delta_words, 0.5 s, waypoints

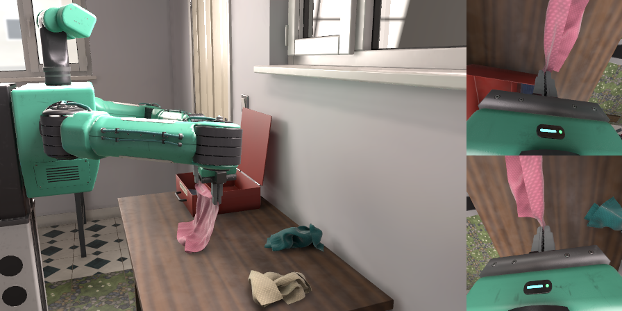R -60 443 1254, -5 99 13, 94 1 33, 3. L -136 441 1481, 4 99 -13, -94 0 -34, 3. Base. Camera 618, 0 23 97, 100 2 0

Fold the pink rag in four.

R right 45 down 42 away 15 tipnear 1 L right 43 down 42 away 15 tipaway 1 open 1 B500500500
